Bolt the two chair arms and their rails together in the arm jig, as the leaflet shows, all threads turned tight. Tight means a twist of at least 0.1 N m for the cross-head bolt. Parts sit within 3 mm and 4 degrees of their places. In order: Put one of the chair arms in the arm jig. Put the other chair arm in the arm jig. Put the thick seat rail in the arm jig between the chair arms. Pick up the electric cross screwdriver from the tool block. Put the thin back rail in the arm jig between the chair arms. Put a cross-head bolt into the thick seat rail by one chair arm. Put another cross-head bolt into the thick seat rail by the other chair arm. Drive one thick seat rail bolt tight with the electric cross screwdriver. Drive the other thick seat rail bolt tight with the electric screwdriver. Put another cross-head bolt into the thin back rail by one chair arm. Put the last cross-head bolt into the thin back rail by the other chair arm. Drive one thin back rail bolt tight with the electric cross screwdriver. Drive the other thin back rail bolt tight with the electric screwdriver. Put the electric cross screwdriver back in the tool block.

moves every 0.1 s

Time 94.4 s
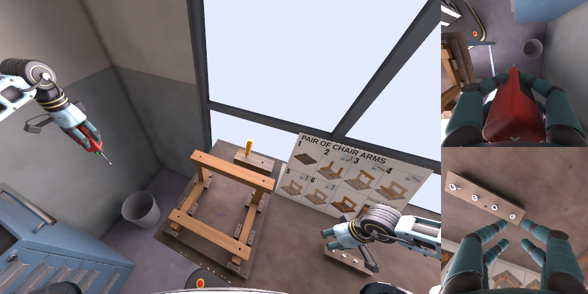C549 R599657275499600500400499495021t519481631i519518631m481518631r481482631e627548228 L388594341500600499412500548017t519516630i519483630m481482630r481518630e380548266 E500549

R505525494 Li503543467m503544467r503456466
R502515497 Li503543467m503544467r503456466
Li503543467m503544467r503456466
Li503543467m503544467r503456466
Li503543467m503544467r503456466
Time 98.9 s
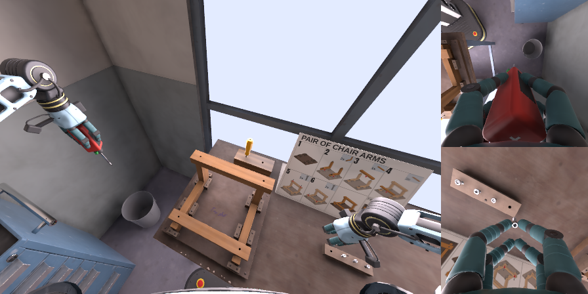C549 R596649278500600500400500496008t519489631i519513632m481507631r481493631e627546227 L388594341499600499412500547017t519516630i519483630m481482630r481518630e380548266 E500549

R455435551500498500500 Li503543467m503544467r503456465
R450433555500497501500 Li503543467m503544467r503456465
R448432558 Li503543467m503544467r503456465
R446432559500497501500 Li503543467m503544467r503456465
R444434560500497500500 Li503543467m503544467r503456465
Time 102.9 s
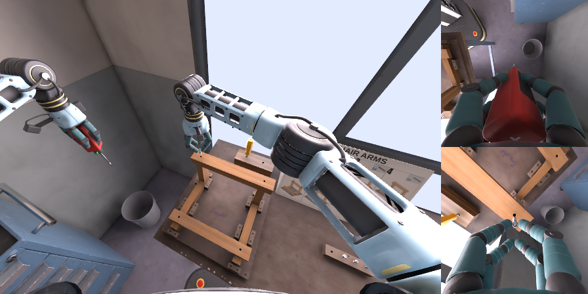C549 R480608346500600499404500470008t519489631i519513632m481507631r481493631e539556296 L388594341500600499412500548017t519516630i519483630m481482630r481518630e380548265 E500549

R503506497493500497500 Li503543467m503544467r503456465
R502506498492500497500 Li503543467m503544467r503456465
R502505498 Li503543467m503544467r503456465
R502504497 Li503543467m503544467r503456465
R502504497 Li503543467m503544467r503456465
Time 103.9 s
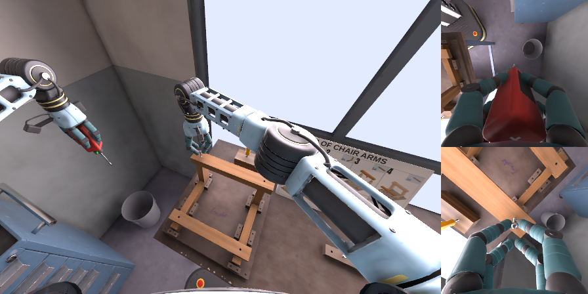C549 R480611345503599491405500470008t519489631i519513631m481507631r481493631e530555293 L388594341500600499412500548017t519516630i519483630m481482630r481518630e380548265 E500549

Li503543467m503544467r503456465
Li503543468m503544467r503456465
Li503543468m503544467r503456465
Li503543468m503544467r503456465
Li503543467m503544467r503456465
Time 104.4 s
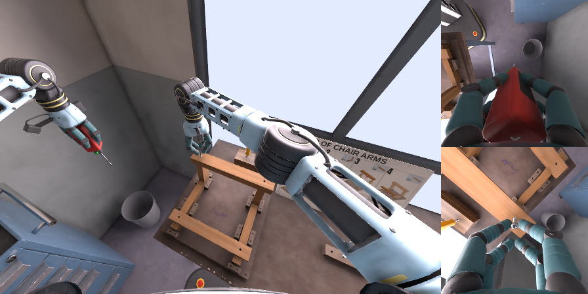C549 R481611345503599491405500470008t519489631i519513631m481507631r481493631e530555293 L388594341500600499412500547017t519516630i519483630m481482630r481518630e380548265 E500549

R502499496 Li503543467m503544467r503456465
Li503543468m503544467r503456465
Li503543468m503544467r503456465
Li503543468m503544467r503456465
Li503543468m503544467r503456465
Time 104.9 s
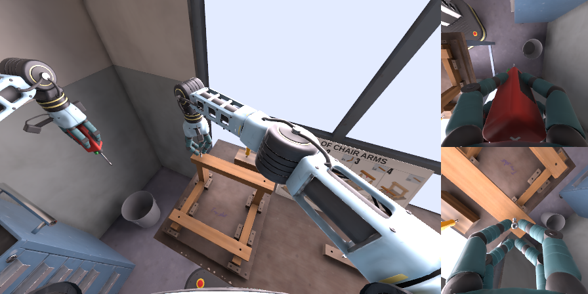C549 R480611345503600491405500470008t519489631i519513631m481507631r481493631e531555293 L388594341500600499412500547017t519516630i519483630m481482630r481518630e380548265 E500549

Li503543468m503544467r503456465
Li503543468m503544467r503456465
R502499498 Li503543468m503544467r503456465
R502497499 Li503543468m503544467r503456465
R501497499 Li503543468m503544467r503456465
R501497498501500501500 Li503543468m503544467r503456465
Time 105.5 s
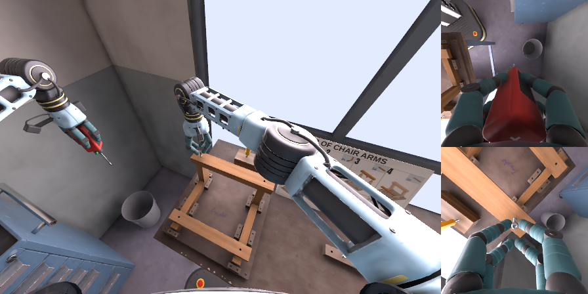C549 R480611345503599491405500470008t519489631i519513631m481507631r481493631e530555292 L388594341500600499412500548017t519516630i519483630m481482630r481518630e380548265 E500549

R501499497 Li503543468m503544467r503456465
R502501497 Li503543468m503544467r503456465
R503502497 Li503543468m503544467r503456465
R503503498 Li503543468m503544467r503456465
Li503543468m503544467r503456465
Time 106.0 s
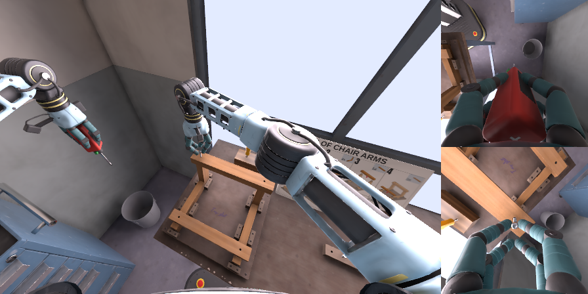C549 R480612346503600491405500470008t519489631i519513631m481507631r481493631e530555293 L388594341500600499412500548017t519516630i519483630m481482630r481518630e380548265 E500549

R502501497 Li503543467m503544467r503456464
Li503543467m503544467r503456464
Li503543467m503544467r503456464
Li503543468m503544467r503456465
Li503543468m503544467r503456465
Li503543468m503544467r503456465
R502501497 Li503543467m503544467r503456464
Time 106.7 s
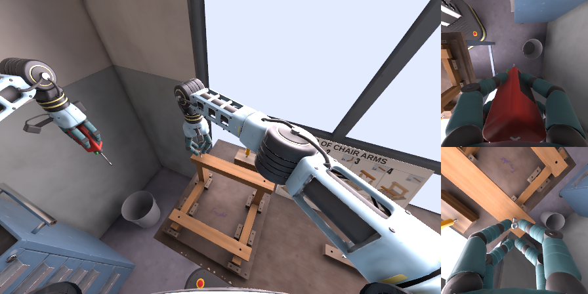C549 R480612346503600491405500470008t519489631i519513631m481507631r481493631e530555293 L388594341500600499412500548017t519516630i519483630m481482630r481518630e380548265 E500549

R502503497 Li503543467m503544467r503456464
R502505497 Li503543467m503544467r503456464
R503506497 Li503543468m503544467r503456465
R503506497 Li503543467m503544467r503456464
R503506497 Li503543467m503544467r503456464
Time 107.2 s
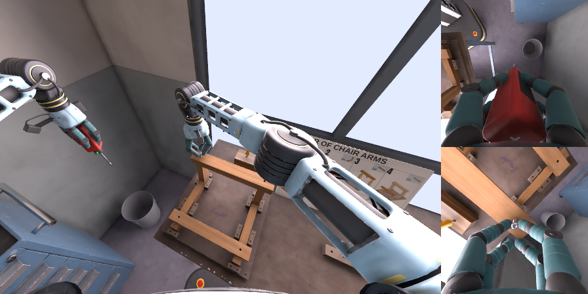C549 R480614345503600491405500470008t519489631i519513631m481507631r481493631e530556292 L388594341500600499412500548017t519516630i519483630m481482630r481518630e380548265 E500549

R502504498 Li503543467m503544467r503456464
Li503543467m503544467r503456464
Rt500501499 Li503543467m503544467r503456464
Li503543467m503544467r503456464
Li503543467m503544467r503456464
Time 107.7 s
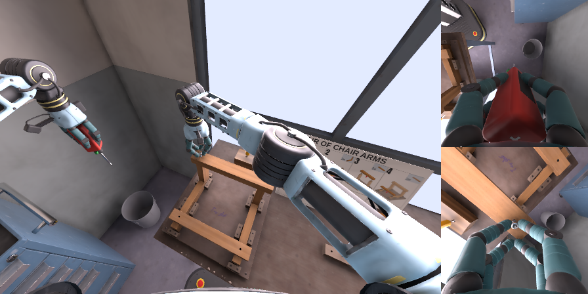C549 R480615346502600491405500470007t519489631i519513631m481506630r481493631e529557292 L388594341500600499412500548017t519516630i519483630m481482630r481518630e381548265 E500549

Rm500501501 Li503543467m503544467r503456464
Li503543467m503544467r503456464
R503501497i500499500r500501500 Li503543467m503544467r503456464
Rt500500501i500499500m500499500r500501500 Li503543467m503544467r503456464
Rt500498500i500502500m500502500r500498500 Li503543467m503544467r503456464
Rt500495500i500504500m500505500r500496500 Li503543467m503544467r503456464
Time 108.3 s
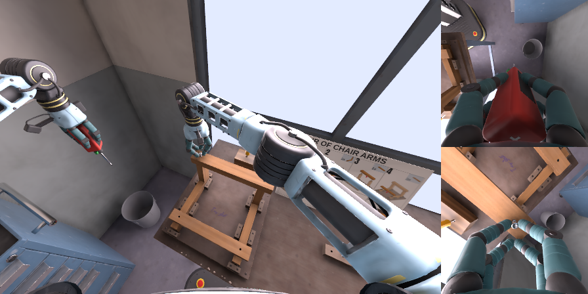C549 R480615346502600492405500470009t519488631i519513632m481506630r481492631e530557293 L388594341500600499412500548017t519516630i519483630m481482630r481518630e381548265 E500549

Rt500492500i500508500m500511501r500490500 Li503543467m503544467r503456464
Rt500494500i500505500m500514502 Li503543467m503544467r503456464
Rt500497500m500515502r500493500 Li503543467m503544467r503456464
Rm500515503 Li503543467m503544467r503456464
Ri500499499m500513502 Li503543467m503544467r503456464
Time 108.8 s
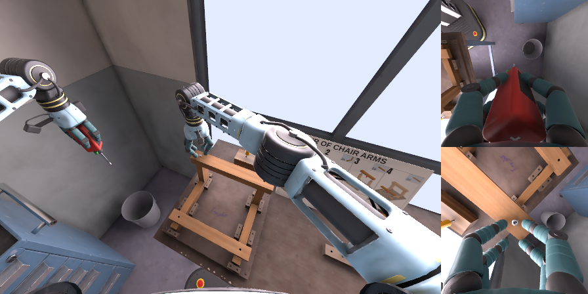C549 R480615346502600492405500470022t519481631i519519632m481517630r481482631e530557292 L388594341500600499412500547017t519516630i519483630m481482630r481518630e380548265 E500549

Rm500511502 Li503543467m503544467r503456464
Rm500499501 Li503543467m503544467r503456464
Rm500495500 Li503543467m503544467r503456464
Rt500501500i500499500m500498499r500501499 Li503543467m503544467r503456464
Rt500499500i500501500m500496499r500500499 Li503543467m503544467r503456464
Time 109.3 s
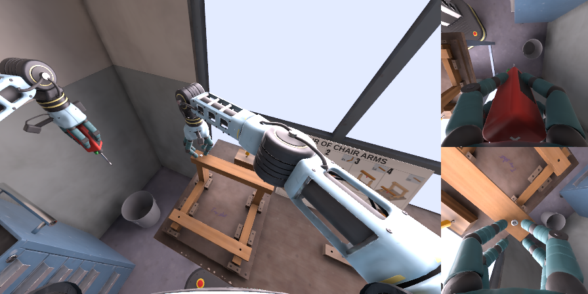C549 R480615346503600491405500470020t519482631i519518631m481522632r481482631e530557292 L388594341500600499412500547017t519516630i519483630m481482630r481518630e380548265 E500549

Rr500499500 Li503543467m503544467r503456464
Rt500499500i500501500m500497500r500499500 Li503543467m503544467r503456464
Li503543467m503544467r503456464
R502498497 Li503543467m503544467r503456464
Li503543467m503544467r503456464
R502494497 Li503543467m503544467r503456464
R502487497 Li503543467m503544467r503456464
R506478498 Li503543467m503544467r503456464
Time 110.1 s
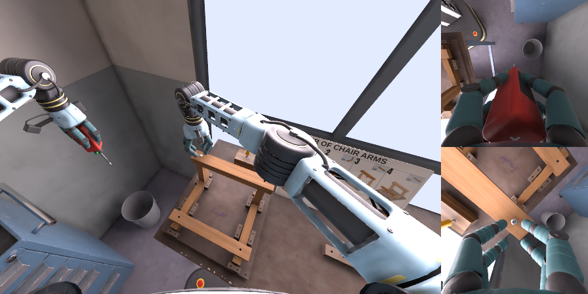C549 R480613345503600491405500470022t519481631i519519631m481519631r481481631e530556292 L388594341500600499412500548017t519516630i519483630m481482630r481518630e380548265 E500549

R513470500 Li503543467m503544467r503456464
R529469503501502500500 Li503543467m503544467r503456464
R550473505501504500500 Li503543467m503544467r503456464
R572480505501507500500 Li503543467m503544467r503456464
R589486501501508500500 Li503543467m503544467r503456464
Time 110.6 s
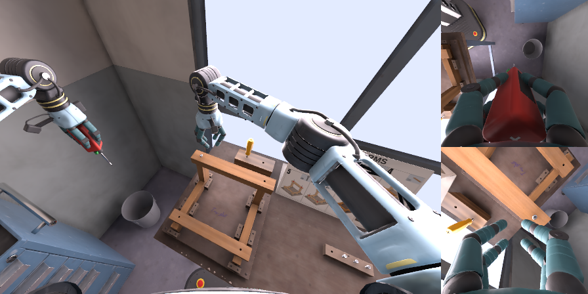C549 R492604347502600493404500473022t519481631i519519631m481519631r481481631e546554298 L388594341500600499412500548017t519516630i519483630m481482630r481518630e381548265 E500549

R599490493501509500500 Li503543467m503544467r503456464
R601492483501509500500 Li503543467m503544467r503456464
R600494472501509500500 Li503543467m503544467r503456464
R598497462501509500500 Li503543467m503544467r503456464
R595502455501509499500 Li503543467m503544467r503456464
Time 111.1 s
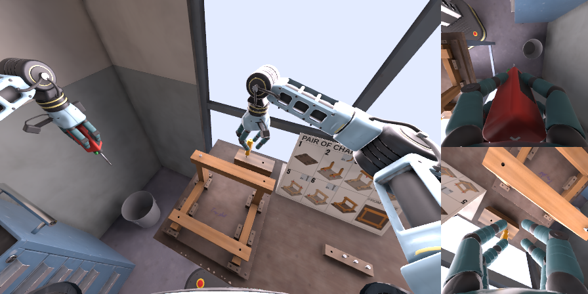C549 R531601340501600496401500486022t519481631i519519631m481519631r481481631e584557293 L388594341500600499412500548017t519516630i519483630m481482630r481518630e380548265 E500549

R592507448500509499500 Li503543467m503544467r503456464
R588514444500508499500 Li503543467m503544467r503456464
R584521440500508500500 Li503543467m503544467r503456464
R580528438500507500500 Li503543467m503544467r503456464
R576534436500506500500 Li503543467m503544467r503456464
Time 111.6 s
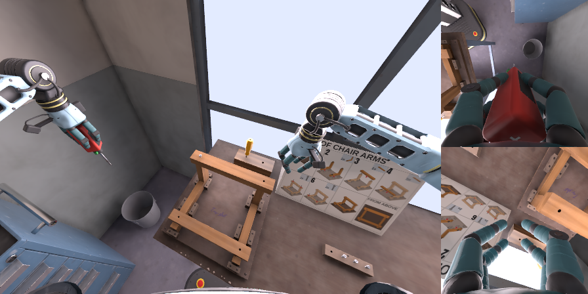C549 R560606321500600499400500496022t519481631i519519631m481519631r481481631e615559268 L388594341500600499412500548017t519516630i519483630m481482630r481518630e380548265 E500549

R573539436499506500500 Li503543467m503544467r503456464
R570544436499505500500 Li503543467m503544467r503456464
R567549437499505500500 Li503543467m503544467r503456464
R564552437500505499500 Li503543467m503544467r503456464
R562555438500504499500 Li503543467m503544467r503456464
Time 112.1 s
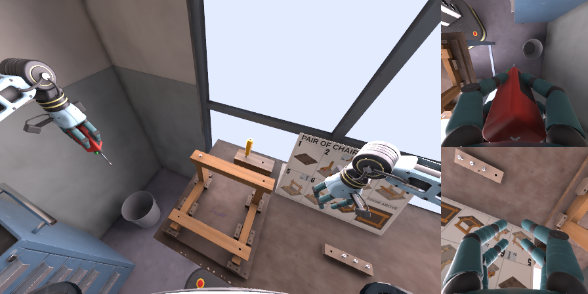C549 R586624298500600499400500503022t519481631i519519631m481519631r481481631e627551236 L388594341500600499412500548017t519516630i519483630m481482630r481518630e380548265 E500549

R560556438500504500500 Li503543467m503544467r503456464
R559558439500504500500 Li503543467m503544467r503456464
R557559440501504500500 Li503543467m503544467r503456464
R553558444 Li503543467m503544467r503456464
R546553450501502499500 Li503543467m503544467r503456464
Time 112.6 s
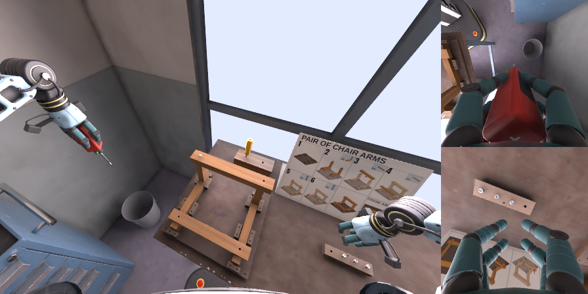C549 R608647276499600499400499508022t519481631i519519631m481519631r481481631e626541221 L388594341500600499412500548017t519516630i519483630m481482630r481518630e380548266 E500549

R536546461501502499500 Li503543467m503544467r503456464
R524538473 Li503543467m503544467r503456464
R514530484 Li503543467m503544467r503456464
R506523491 Li503543468m503544467r503456464
R503516496 Li503543468m503544467r503456464
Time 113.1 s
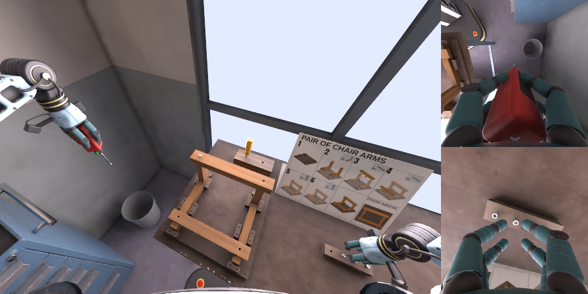C549 R618662265500600500400500510022t519481631i519519631m481519631r481481631e626543223 L388594341499600499412500548017t519516630i519483630m481482630r481518630e380548266 E500549

R501509498 Li503543467m503544467r503456464
Li503543467m503544467r503456464
Li503543468m503544467r503456464
Li503543468m503544467r503456464
Li503543468m503544467r503456464
Li503543468m503544467r503456464
Li503543468m503544467r503456464
Li503543468m503544467r503456464
R498500500 Li503543468m503544467r503456464
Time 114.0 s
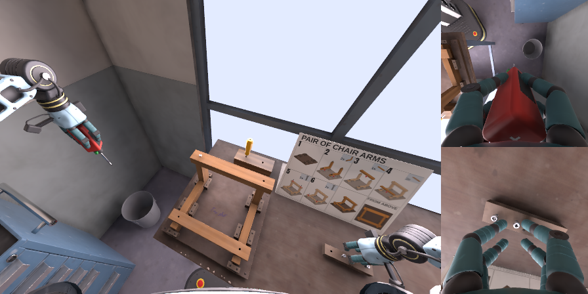C549 R618664265500600500400500510022t519481631i519519631m481519631r481481631e626544224 L388594341499600499412500548017t519516630i519483630m481482630r481518630e380548266 E500549

R498500501 Li503543468m503544467r503456464
Li503543468m503544467r503456464
R499500500 Li503543468m503544467r503456464
Li503543468m503544467r503456464
Li503543468m503544467r503456464
R500500499 Li503543468m503544467r503456464
Li503543468m503544467r503456464
Rt500504500i500496500m500496500r500504500 Li503543468m503544467r503456464
R500500499 Li503543468m503544467r503456464
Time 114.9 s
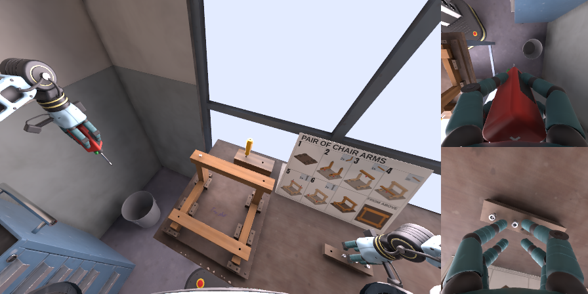C549 R617664266500600500400500510020t519482631i519518631m481518631r481482631e626545225 L388594341499600499412500548017t519516630i519483630m481482630r481518630e380548266 E500549

Rt500504500i500496500m500495500r500504500 Li503543468m503544467r503456464
Rt500505500i500496500m500495500r500504500 Li504543468m503544467r503456464
Ri500496500m500496500r500504500 Li504543468m503544467r503456464
R500500499t500505500i500496500m500495500r500504500 Li504543468m503544467r503456464
Rt500505500i500496500m500495500r500504500 Li504543468m503544467r503456464
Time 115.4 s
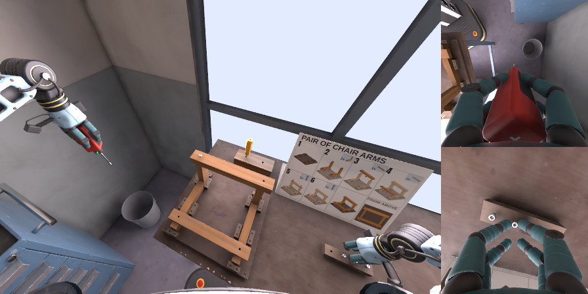C549 R617664266500600500400500510009t519488631i519513631m481511631r481488631e626545225 L388594341499600499412500548017t519516630i519483630m481482630r481518630e380548266 E500549

Rt500499500i500501500r500504500 Li504543468m503544467r503456464
Rm500495500r500504500 Li504543468m503544467r503456464
R500498499m500495500r500504500 Li504543468m503544467r503456464
R500496499r500504500 Li504543468m503544467r503456464
R500493499t500502499i500498499m500499499r500501499 Li504543468m503544467r503456464
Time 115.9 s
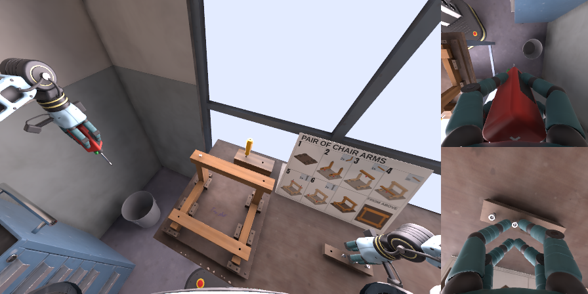C549 R617664266500600500400500510010t519487631i519514631m481506631r481492631e626545224 L388594341499600499412500548017t519516630i519483630m481482630r481518630e380548266 E500549

R500492499i500497499r500501499 Li504543468m503544467r503456464
R500492499t500505500i500495500m500498500r500504500 Li504543468m503544467r503456464
R500494499t499500500i500499499m500498499r500502499 Li504543468m503544467r503456464
R500496499i500499500 Li504543468m503544467r503456464
Rt500499499i500499499r500501499 Li504543468m503544467r503456464
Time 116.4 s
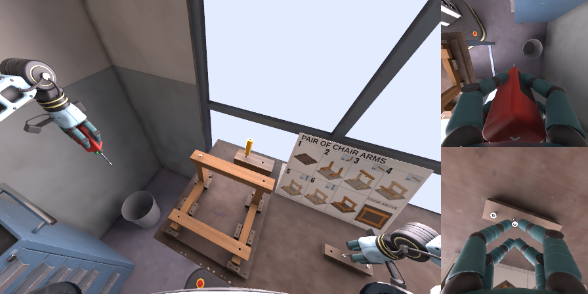C549 R617661266500600500400500510009t518488631i519513631m481506631r481493631e626543223 L388594341499600499412500548017t519516630i519483630m481482630r481518630e380548266 E500549

Rt501501499m500497499r500502499 Li504543468m503544467r503456464
Li504543468m503544467r503456464
Li504543468m503544467r503456464
Rt500501500 Li504543468m504544467r503456464
R500501499 Li504543468m504544467r503456464
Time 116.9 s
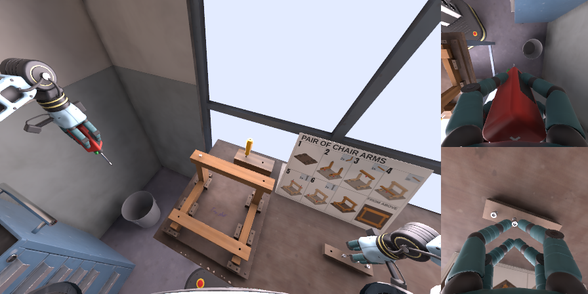C549 R617661266500600500400500510009t519488630i519513631m481506631r481492631e626543223 L388594341499600499412500548017t519516630i519483630m481482630r481518630e380548266 E500549

R500503499 Li504543468m504544467r503456464
R500506499 Li504543468m504544467r503456464
R500507499 Li504543468m504544467r503456464
R500507499 Li504543468m504544467r503456464
R500506499 Li504543468m504544468r503456464
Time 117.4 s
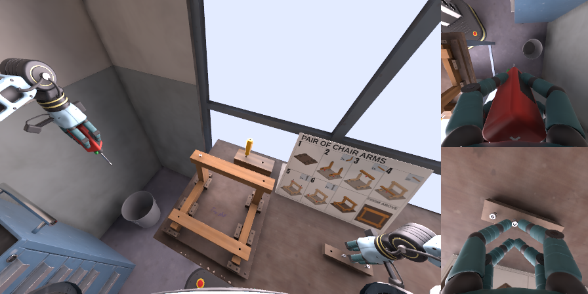C549 R617663266500600500400500510009t519488631i519513631m481506631r481492631e626544224 L388594341499600499412500548017t519516630i519483630m481482630r481518630e380548266 E500549

Li504543468m504544468r503456464
Li504543468m504544467r503456464
Li504543468m504544467r503456464
Li504543468m504544467r503456464
Li504543468m504544468r503456464
Li504543468m504544468r503456464
Li504543468m504544468r503456464
Rm500498500r500501500 Li504543468m504544467r503456464
Rt500501500i500499500m500499500r500501500 Li504543468m504544467r503456464
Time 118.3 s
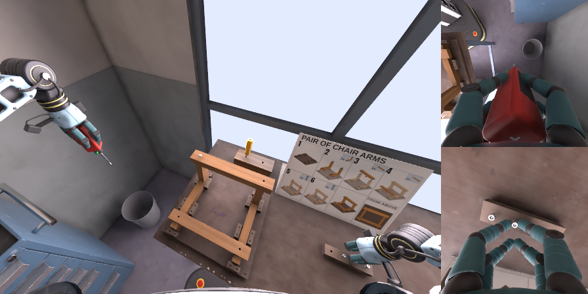C549 R617664266500600500400500510008t519488631i519513631m481506631r481492631e626545225 L388594341499600499412500548017t519516630i519483630m481482630r481518630e380548266 E500549

Rt500498500i500502500m500502500r500498500 Li504543468m504544468r503456464
Rt500495500i500504500m500504500r500496500 Li504543468m504544468r503456464
Rt500492500i500508500m500512500r500490500 Li504543468m504544468r503456464
Rt500495500i500505500 Li504543468m504544467r503456464
Ri500502500 Li504543468m504544467r503456464
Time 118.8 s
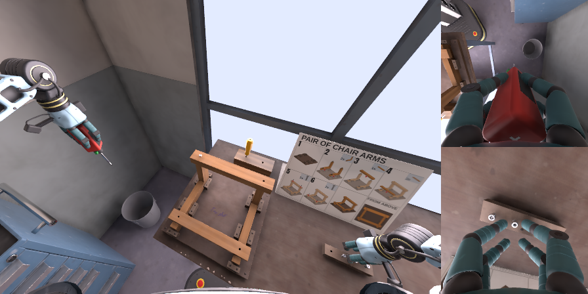C549 R617664266500600500400500510021t519482631i519519631m481516632r481484631e626545225 L388594341499600499412500548017t519516630i519483630m481482630r481518630e380548266 E500549

R500500499 Li504543468m504544468r503456464
Li504543468m504544468r503456464
Li504543468m504544468r503456464
Li504543468m504544467r503456464
Li504543468m504544467r503456464
